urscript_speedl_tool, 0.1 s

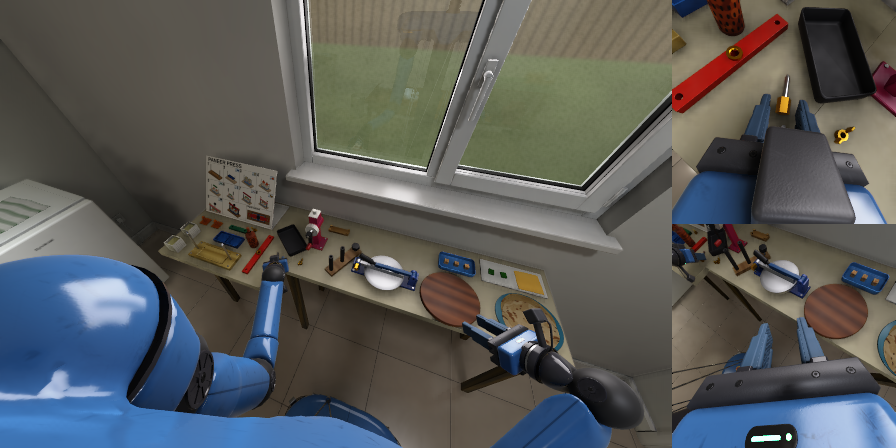R 348 580 206, -29 65 71, 92 0 38, 36. L -259 831 572, -19 64 74, 97 0 24, 38. Base. Camera 858, 0 72 69, 100 0 0

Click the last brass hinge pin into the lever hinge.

speedl(in_tool([0.000, 0.000, 0.000, 0.00, 0.00, 0.00]), a=5) # right
rq_move(156) # right
speedl(in_tool([-0.013, 0.002, 0.013, 0.00, 0.00, 0.00]), a=5) # left
rq_move(153) # left
set_base([0.000, 0.000, 0.00])
